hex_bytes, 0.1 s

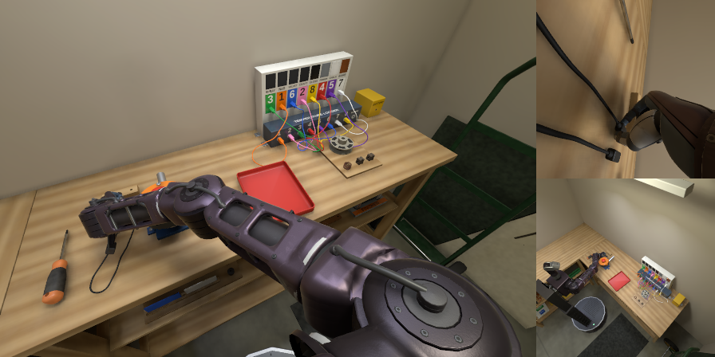R -410 535 394, 19 74 64, -96 0 28, 3, tips 13 28 104, 13 50 105, 6 37 56, -8 34 51, -18 33 46. Base. Head -37 46. Camera 546, 0 72 69, 100 0 0

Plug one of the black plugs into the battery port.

79980178F800800800FE380D8337E680D7CD7E7800800800800800800800800800800800800800800
